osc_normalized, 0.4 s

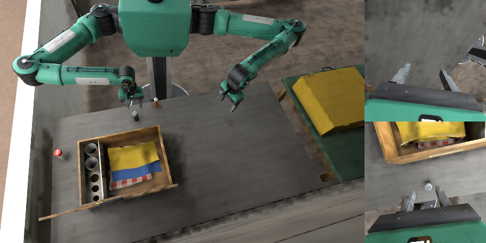R 419 -128 160, 14 2 -99, 17 -99 0, 55. L 465 327 245, -1 0 -100, -87 -49 1, 80. Base. Camera 990 28 1092, -45 8 -89, 7 100 6

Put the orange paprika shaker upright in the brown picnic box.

[-0.374, 0.422, 0.005, 0.016, -0.062, -0.004, 0.01, 0.001, 0.003, -0.001, 0.000, 0.000, 0.000, -0.45, 0.000, 0.000, 0.000]
